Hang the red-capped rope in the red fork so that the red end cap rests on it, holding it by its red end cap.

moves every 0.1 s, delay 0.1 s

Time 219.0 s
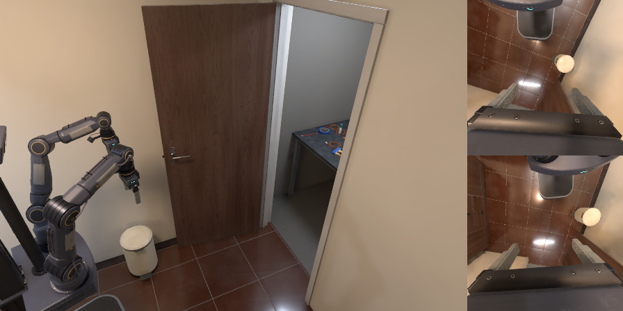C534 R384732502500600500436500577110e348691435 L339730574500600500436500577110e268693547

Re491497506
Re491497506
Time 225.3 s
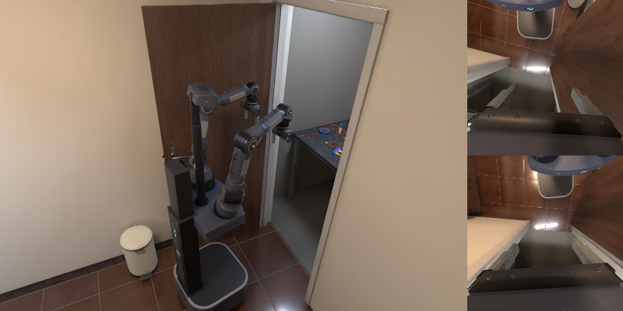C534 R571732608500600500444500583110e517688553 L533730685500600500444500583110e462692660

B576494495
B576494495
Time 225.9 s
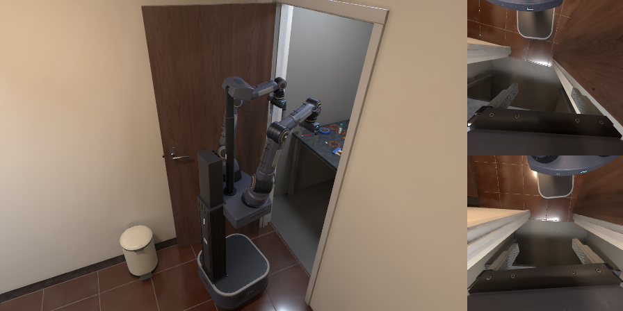C534 R613732629500600500446500584110e558688574 L578730706500600500446500584110e505692683

B570495495
B568495495
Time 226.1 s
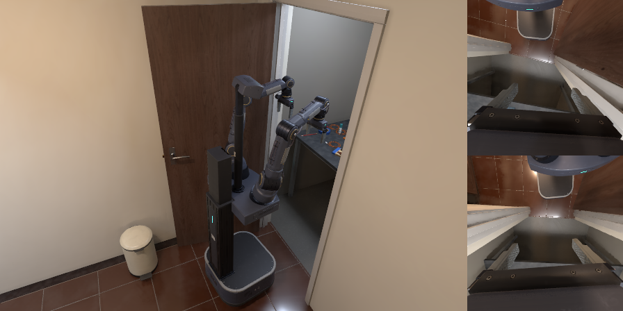C534 R626732635500600500447500585110e571688581 L591730712500600500447500585110e519692690

B564495496
B564495496
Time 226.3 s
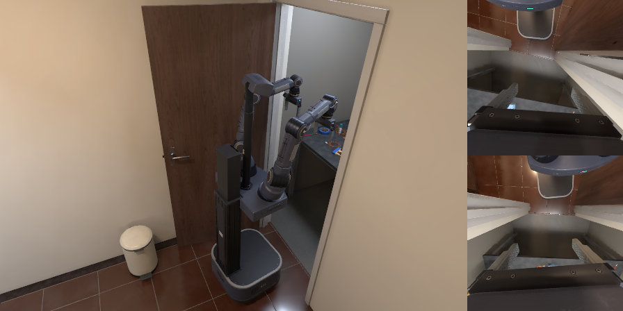C534 R640732641500600500447500585110e583688588 L605730719500600500447500585110e532692697

B560495496
B558495496
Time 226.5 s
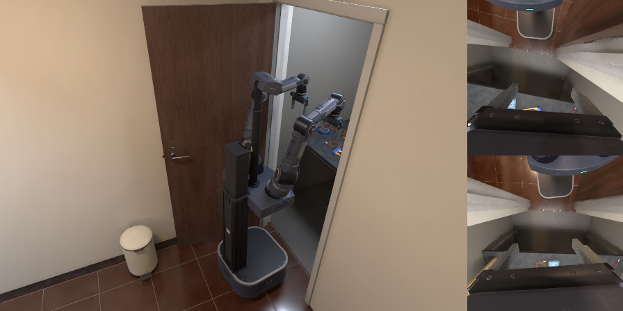C534 R652732646500600500448500585110e595688593 L617730725500600500448500585110e545692703

B555495496
B553496496
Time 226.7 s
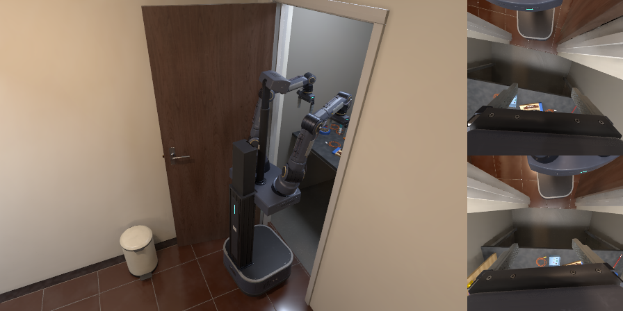C534 R663732651500600500448500586110e606688599 L629730730500600500448500586110e556692709

B551496496
B549496497
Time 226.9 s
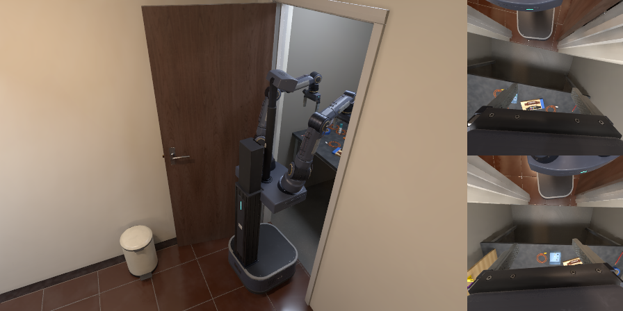C534 R673732656500600500449500586110e616688603 L640730734500600500449500586110e567692714

B545497497
B542497497
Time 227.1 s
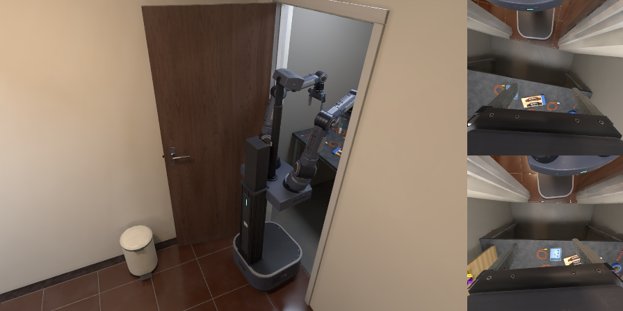C534 R683732660500600500449500586110e626688608 L650730739500600500449500586110e577692718

B540497497
B536497498
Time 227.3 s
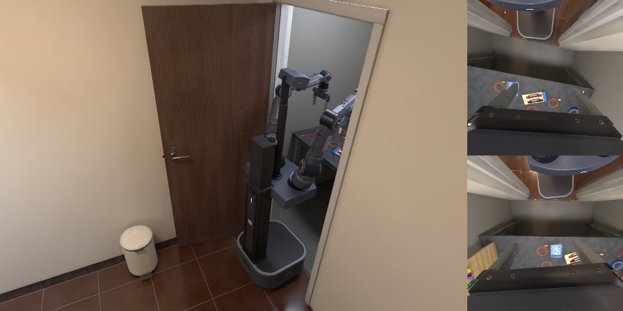C534 R691732663500600500450500587110e634688611 L658730742500600500450500586110e585692722

B533498498
B530498498
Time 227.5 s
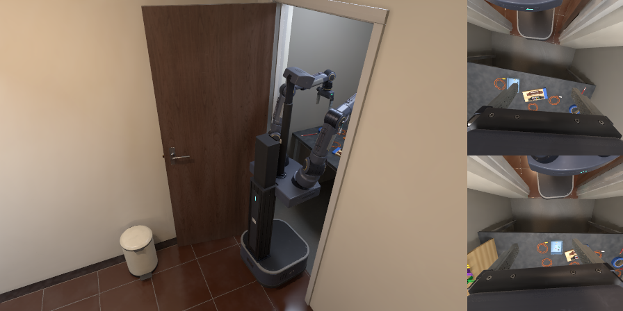C534 R698732666500600500450500587110e641688615 L666730745500600500450500587110e593692726

B527498498
B523498498
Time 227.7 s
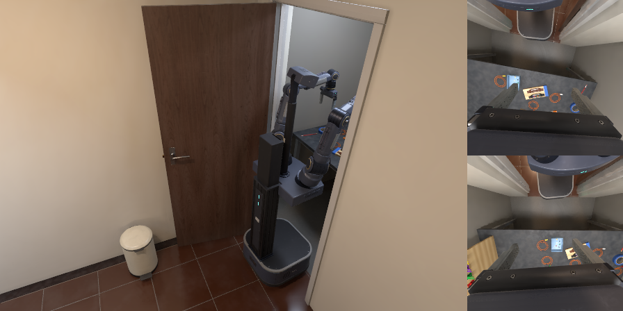C534 R704732669500600500450500587110e646688617 L672730748500600500450500587110e598692729

B520498498
B517499499
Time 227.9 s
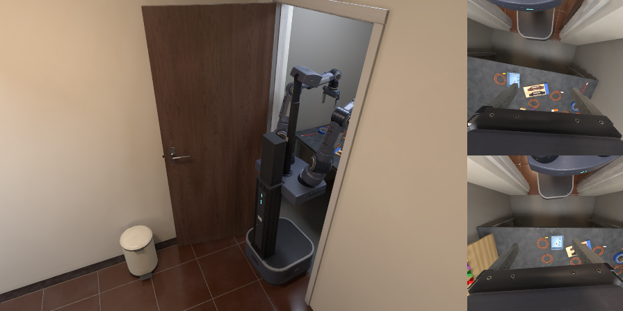C534 R709732671500600500451500587110e651688619 L677730750500600500451500587110e603692731

B513499499
B510499499
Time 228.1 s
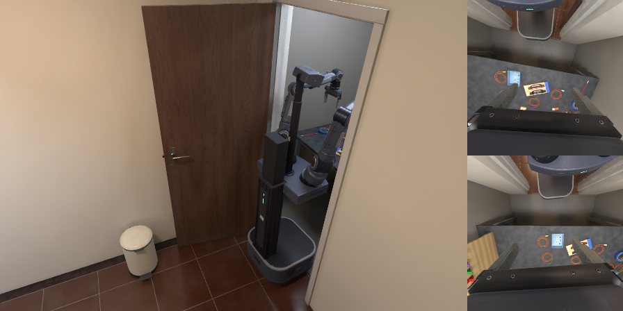C534 R712732672500600500451500587110e654688621 L680730751500600500451500587110e607692732

B506499500
B503500500
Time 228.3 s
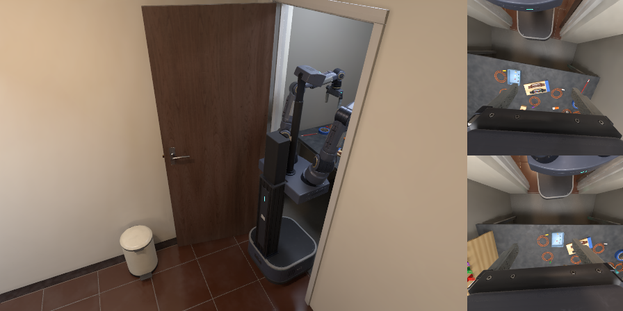C534 R714732673500600500451500587110e656688622 L683730752500600500451500587110e609692733

hold
hold
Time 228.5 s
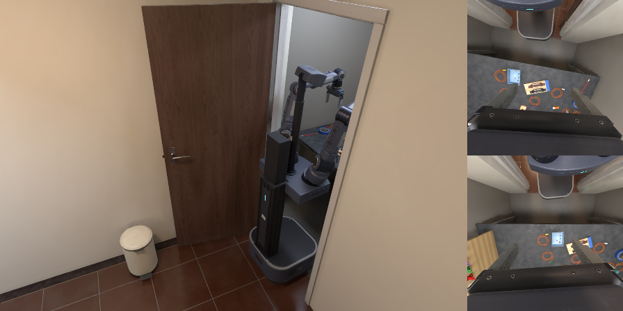C534 R715732673500600500451500587110e657688622 L683730752500600500451500587110e610692733

hold
hold
